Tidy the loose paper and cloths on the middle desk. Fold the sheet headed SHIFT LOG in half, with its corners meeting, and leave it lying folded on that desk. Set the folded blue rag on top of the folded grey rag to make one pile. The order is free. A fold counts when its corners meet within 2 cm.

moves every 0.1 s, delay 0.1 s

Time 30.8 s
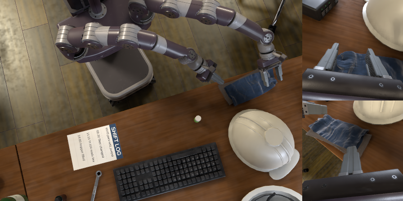C578 R582838342576553462455500411000e476777376 L644839345534557425409500459062e560790410

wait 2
R498497500 L498497501
R498493500e501496500 L498493501e501496500
R498488500e501490500 L498487501e501490500
R498481501e501483500 L498480501e501485500
R498477501e501480500 L498477501e501482500
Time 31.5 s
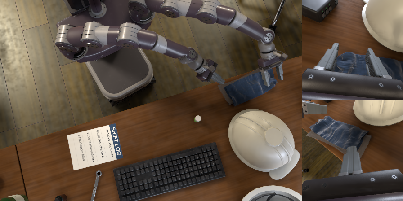C578 R582834342576553462455500411000e476773376 L644835345534557425409500459062e560785410

R498471501e500476500 L498471500e500478500
R498472500e500477500 L498472500e500479500
R498476500e500479500 L498475500e501481500
R498476500e501479500 L498476501e501481500
R498477501e501479500 L498477501e501481500
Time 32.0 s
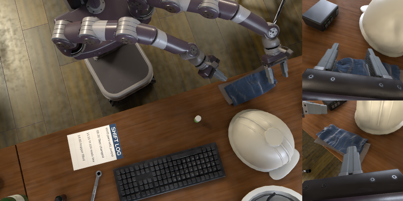C578 R582821342576553462455500411000e476760376 L644822345534557425409500459062e560773410

R498478501e501480500 L498477501e501481500
R498479500e501481500 L498477501e501481500
R498477500e501480500 L498477500e501481500
R498476500e501479500 L497476500e501481500
R498478501e501480500 L497478501e501483500
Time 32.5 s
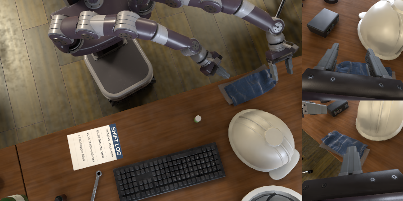C578 R582810342576553462455500411000e476749376 L644811345534557425409500459062e560762410

R497481501e501483500 L498479501e501484500
R497481501e501483500 L498480501e501484500
R498481500e501484500 L498482500e501485500
R498480500e501483500 L498479500e501484500
R498479500e501482500 L498479501e501483500
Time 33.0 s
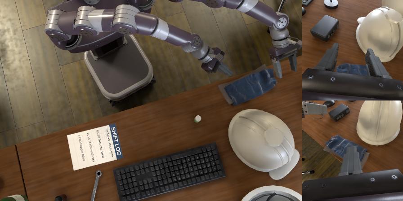C578 R582800342576553462455500411000e476739376 L644801345534557425409500459062e560752410

R497483501e502484500 L497482501e502484499
R497489501e502489500 L498489501e502490500
hold
hold
hold
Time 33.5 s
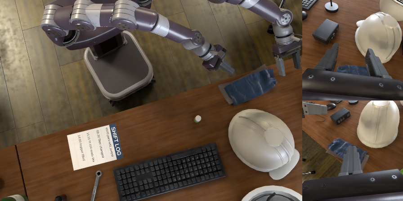C578 R582794342576553462455500411000e476734376 L644795345534557425409499459062e560746410

hold
hold
R486499493494498504500
R473500485487496509500
R460500477483495513500
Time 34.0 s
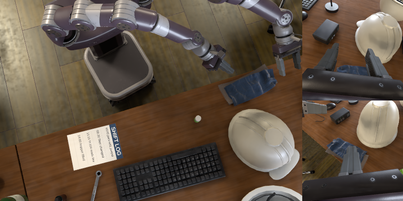C578 R579794340574554460457493410000e474730375 L644795345534557425409499459062e560746410

R451500472481494516500
R446500468480494519500
R444502467479493521500
R443505468478491523500
R443508468478490525500
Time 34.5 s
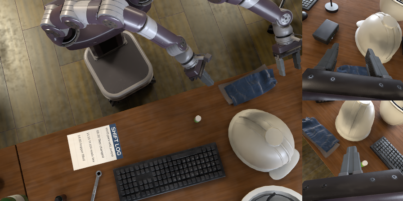C578 R554795326562559449476452416000e464718371 L644795345534557425409500459062e560746410

R443511469478489527500
R442514470478488530500
R443517472479487531500
R443519472480486533500
R443521473482486535500
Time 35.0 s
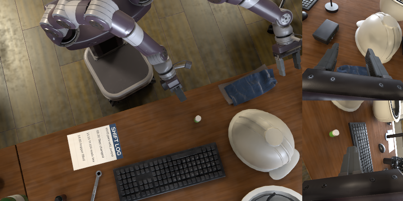C578 R526802311543565437526424440000e458713365 L644795345534557425409500459062e560746410

R444522474484485535500
R444523474486485536500
R444523474488485537500
R444522475490485537500
R444522475492486537500
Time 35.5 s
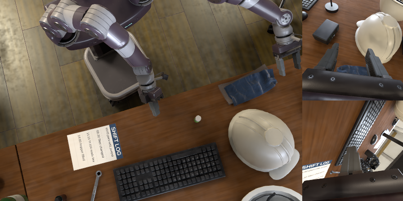C578 R498814298519568429581448472000e456716357 L644795345534557425409500459062e560746410

R444522476494487537500
R443522476497487536500
R444522476499488534500
R444522476501490533500
R444522477503492532500
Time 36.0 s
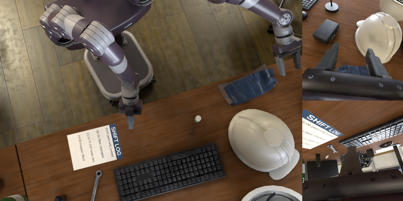C578 R470825286494568427600506497000e454723345 L644795345534557425409500459062e560746410

R444522477505493530500
R446521478506494527500
R450519480506495524500
R460514485507495522500
R472510490507494518500
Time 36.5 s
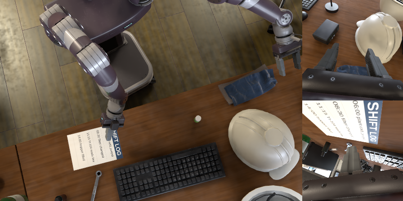C578 R444836275469566432585551512000e449733332 L644795345534557425409500459062e560746410

R484505495504496511500
hold
hold
R499499500500500500500
hold
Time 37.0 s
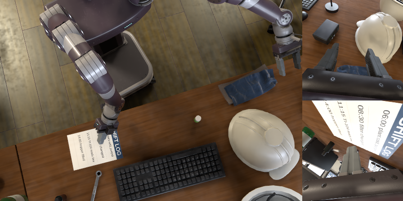C578 R439838273464565434577561519000e448735330 L644795345534557425409500459062e560746410

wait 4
R500500500
hold
hold
hold
R498508500
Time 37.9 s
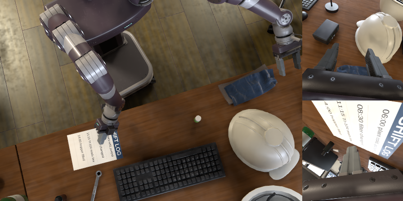C578 R439838273464565434577561519000e448735330 L644795345534557425409500459062e560746410

R498517500
R498521500
R499520500
R499516500
R499512500
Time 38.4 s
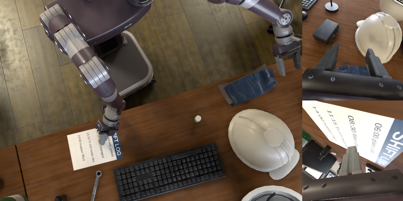C578 R439847273464565434577561518000e450743327 L644795345534557425409500459062e560746410

R498510501
R498509500
R499505500
hold
hold
